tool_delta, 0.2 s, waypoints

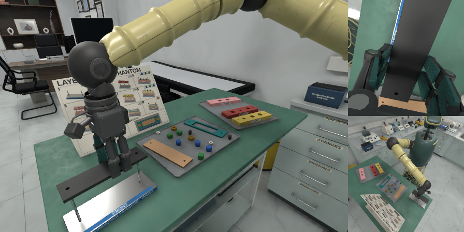R -154 294 349, 0 100 0, -69 0 73, 56. Camera 431, -1 44 90, 100 2 0

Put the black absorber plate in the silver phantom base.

R500501506499499501488
